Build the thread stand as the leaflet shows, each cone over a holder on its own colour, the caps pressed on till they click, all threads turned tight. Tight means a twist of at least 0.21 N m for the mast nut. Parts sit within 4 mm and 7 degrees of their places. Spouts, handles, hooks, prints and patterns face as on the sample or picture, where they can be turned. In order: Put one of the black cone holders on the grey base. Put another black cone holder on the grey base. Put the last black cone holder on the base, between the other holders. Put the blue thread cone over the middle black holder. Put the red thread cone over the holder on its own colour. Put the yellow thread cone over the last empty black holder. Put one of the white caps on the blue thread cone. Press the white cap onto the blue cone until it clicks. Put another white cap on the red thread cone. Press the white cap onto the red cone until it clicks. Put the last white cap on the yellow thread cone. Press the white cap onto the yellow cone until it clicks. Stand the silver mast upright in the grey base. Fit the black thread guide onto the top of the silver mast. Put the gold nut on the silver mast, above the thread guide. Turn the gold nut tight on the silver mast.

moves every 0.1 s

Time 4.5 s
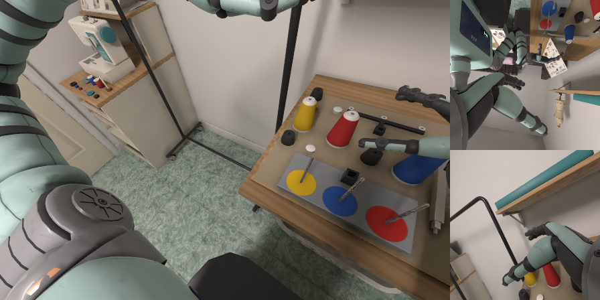C552 R553555296437520575571474566081t513490603i518589604m503590605e569620216 L513505303595475517473450582081t513510603i518411604m503410605e398530309 E536543

L511476502432496497500e504496503
L510481511432494499500
L509488519432493501500
L508496525432492502500
L507505528433491504500
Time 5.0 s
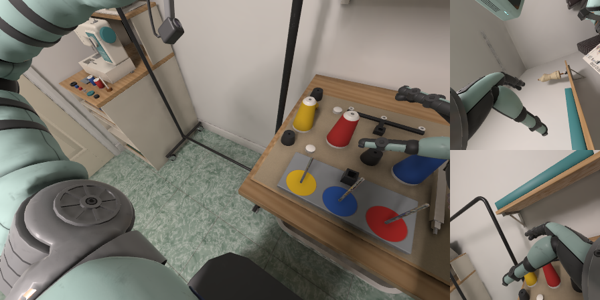C552 R553555296437520575571474566081t513490603i518589604m503590605e569619216 L518500314591518537460563567081t513510603i518411604m503410605e400527310 E536543

L505513528435489505500
L503520526437488506500
L501526522440488507500
L498531518444488507500
L496533513449488508500
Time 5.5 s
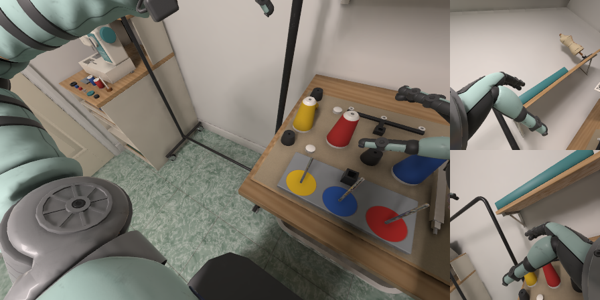C552 R553555296437520575571474566081t513490603i518589604m503590605e569619216 L519516326580559509447578466081t513510603i518411604m503410605e400525309 E536543

L495533508453488509500
L494531503458488509500
L493528499463489508500e500498499
L492525496468490508500e500496498
L493520494473492507500
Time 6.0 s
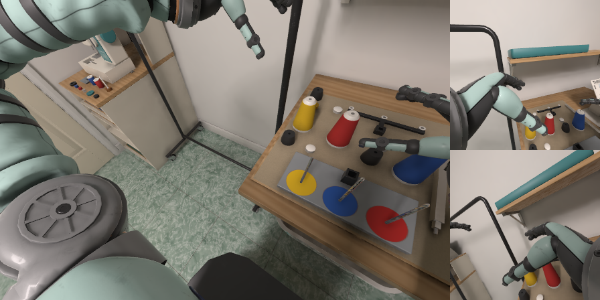C552 R553554296437520575571474566081t513490603i518589604m503590605e569619216 L515531326573566480451529418081t513510603i518411604m503410605e400523308 E536543

L494516494478493506500
L494513494484495505500
L496508495489497504500
L498504496493498503500
hold
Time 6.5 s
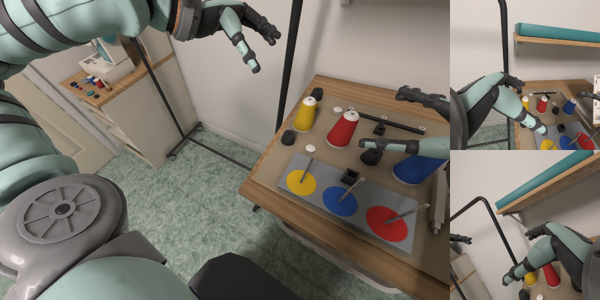C552 R553554296437520575571474566081t513490603i518589604m503590605e569619216 L513538324569564467458500409081t513510603i518411604m503410605e399523308 E536543

hold
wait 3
L500497497
hold
L500497498
hold
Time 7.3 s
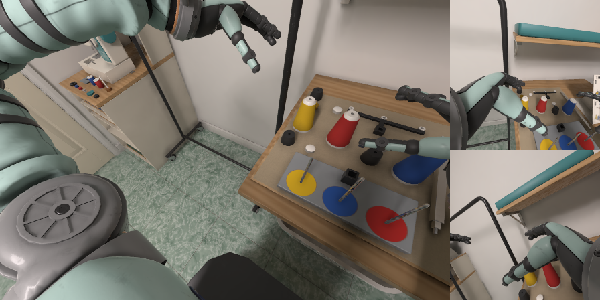C552 R553554296437520575571474566081t513490603i518589604m503590605e569619216 L513538323569564467457500410081t513510603i518411604m503410605e399523308 E536543

hold
E499500
E486495
E458487
E425476
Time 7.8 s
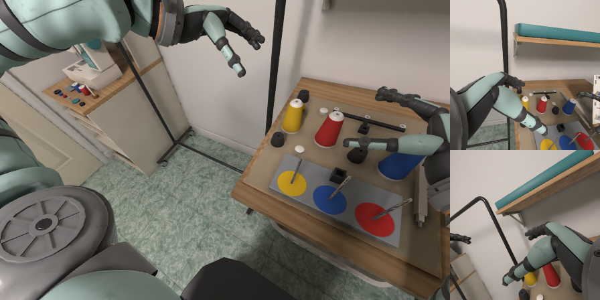C552 R546555300430520569564474572081t513490603i518589604m503590605e570620222 L503538324572564474466500406081t513510603i518411604m503410605e392524297 E530541

E399468
E390465
E402469
E432479
hold
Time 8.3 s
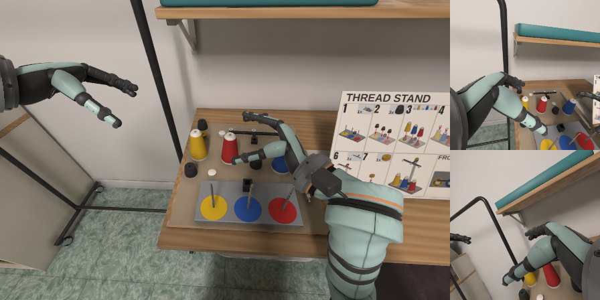C545 R508557311406520529523474594081t513490603i518589604m503590605e565622253 L459540312576564510514500401081t513510603i518411604m503410605e373526237 E502532

hold
hold
hold
hold
hold
R511500503499500498500t500501500i500499500m500499500e518496507 L502508503500503500500t500499500i500501500m500501500
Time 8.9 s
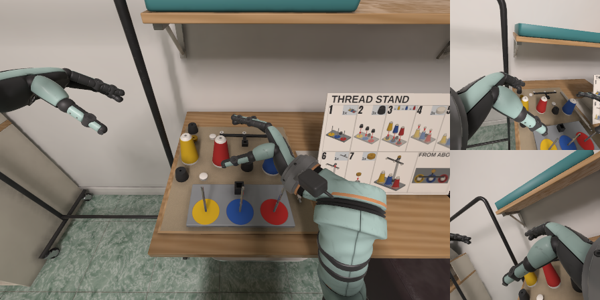C545 R506557311406521526520474594081t513490603i518589604m503590605e564622255 L457540311576564512516500401081t513510603i518411604m503410605e373526233 E500531

R522502507497500496500t500506501i500494501m500493500e535491511 L504520508500506500500t500494501i500506501m500507500
R533505512494499493500t500511501i500489501m500488500e548485512 L506531514500509500500t500489501i500511501m500512500
R542506515493499491500t500508501i500493501m500488500e552481509 L506539517500511500500t500487501i500513501m500512500
R547507514493499491500t500506500i500495500m500495500 L506543519501513500500t500495501i500503501m500501500
R549507510493499490500t500501500i500499500m500501500 L506545519501513500500t500481500i500511500m500505500
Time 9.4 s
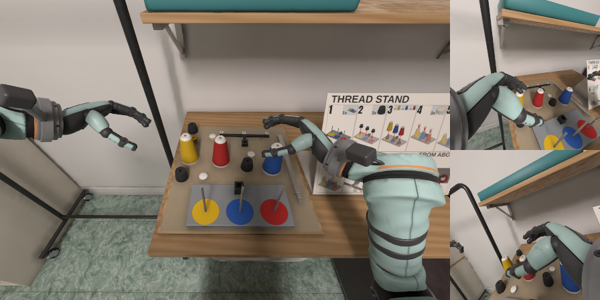C545 R526562318410537521516483597065t513501605i518578606m503577605e589614259 L459561319577564497496500400063t513498605i518423606m503421605e372534243 E500531

R550507505493500490500t500512501i500492501m500497500 L506545519500513500500t500497500i500502500
R550507501492500490500t500502500i500499500m500498500e543479486 L506545519500513501500t500500499i500500499e506536531
R550508496492499490500t500508500i500496500m500497500e538480482 L507546519501513501500t500498499i500501499m500503500e510540530
R549507492493499490500t501518498i500489499m500493499e535480478 L507546520501514500500t500503499i500500499m500501500e513545529
R545507489493499490500t500501500i500501500m500499500e531481477 L506545520500514500500
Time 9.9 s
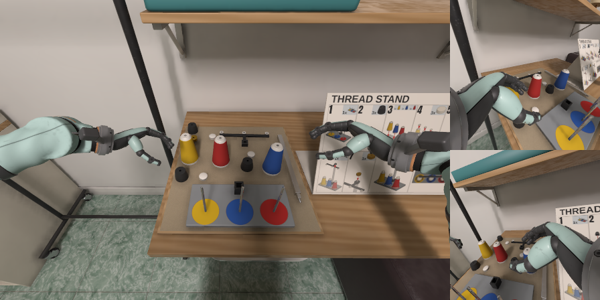C545 R554567317418556514512494599043t513515605i518569606m503572605e612603249 L462587330573564477470500405053t513492604i518428605m504427605e376555259 E500531

R540506488493499491500t500492499m500502500e525483478 L506545519501513501500t500504500
R531505489495499493500t499487500e518487483 L506543518501512501500
R521503492497499495500i500502499e511492488 L505539516501511500500
R511501496498500497500t500497500 L504530513501508500500
L503519508500505501500
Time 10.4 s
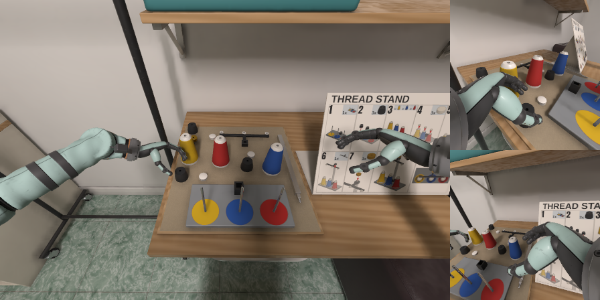C545 R566570313424564508511500599060t512503605i518575605m503576605e621596240 L465608339567564462451500413056t513495604i518427605m504427605e387575270 E500531

L501509503500503501500
hold
hold
hold
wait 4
Lm500499500
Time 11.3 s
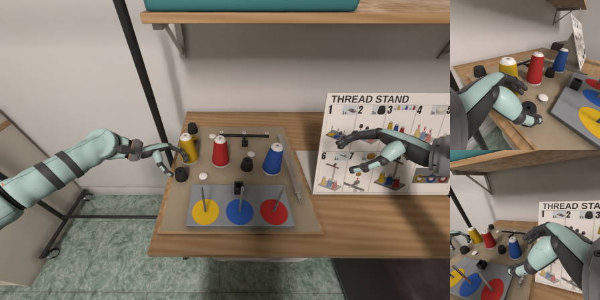C545 R566570313424564508511500599060t513503605i518575605m503576605e621596241 L465610339566564461450500414056t513495604i518427605m504427605e390577272 E500531

R499497498 L499498500
hold
R500498498
hold
hold
L500507498t500497500i500504500m500503500
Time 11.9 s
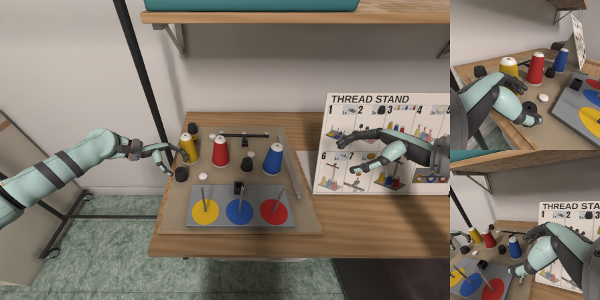C545 R566569312424564508511500599060t513503605i518575605m503576605e621596240 L465610340566564461450500414056t513495604i518427605m504426605e390577272 E500531

L500515498t500495500i500505500m500505500
L499517499t500495500m500505500
L499515499t500494500i500504500m500502500
L500508499t501484498i500510499m500505499
Lt502476495i500516498m500508498
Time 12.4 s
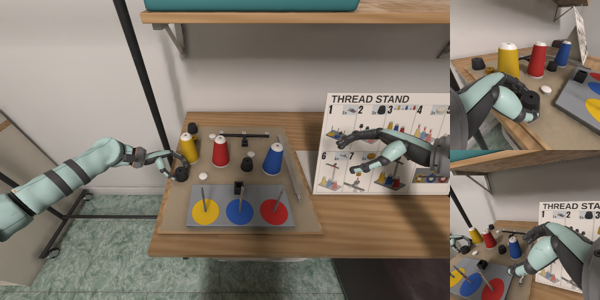C545 R566569312424564508511500599060t513503605i518575605m503576605e621596240 L465617339566564461450500414036t513483604i518436605m504433605e391582271 E500531

Lt500504500i500497500m499500500
Lt499509501i500495501m500498501
Lt499509501i500494501m500497501
Lt500501500i500499500m500504500
Lt500499500i499500500m500505500
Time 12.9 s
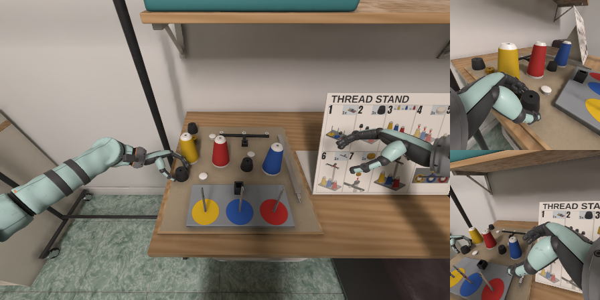C545 R566569312424564508511500599060t513503605i518575605m503576605e621596240 L465617339566564461450500414044t512489605i518432605m503434605e391582271 E500531

Li500500499m500505500
Lt500497500i500502500m500500499
L500493499t500492500i500505500m500500499
L500483499t500496500i500504500m500502500
L500470498500502500500t500496500i500505500
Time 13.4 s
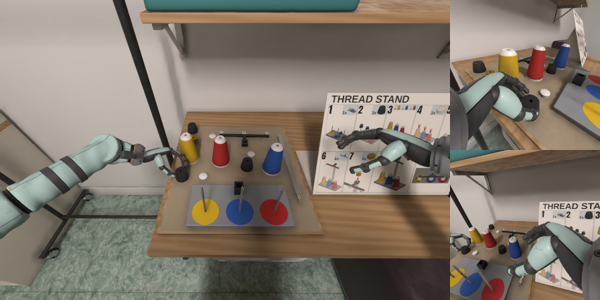C545 R566569312424564508511500599060t513503605i518575605m503576605e621596240 L465613339566564461449500414035t513484605i518436605m503437605e391580271 E500531

L502457497500504500500t500498500i500502500m500501501
L506452492500506500500t500499500m500501500
L513454482500506500500t500498500i500501500
L519460473500506500500t500500499
L523465467500506499500t500500499e494481499
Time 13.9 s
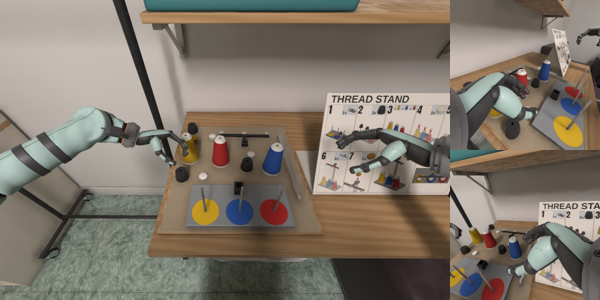C545 R566569312424564508511500599060t513503605i518575605m503576605e621596240 L471590330561565455441500419031t513482604i518438605m503439605e387569273 E500531

L524470464500506499500t500501500
L525473463500506500500
L526477464500506500500
L526482464499506499500
L521491470499505499500
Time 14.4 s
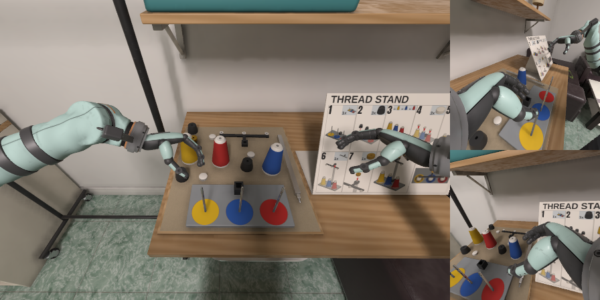C545 R566570313424564508511500599060t513503605i518575605m503576605e621596241 L485578311557564449433500426032t513483604i518439605m503439605e385561273 E500531

L513504482500504499500
L506509491500503499500
L501505496
L500501498
hold
hold
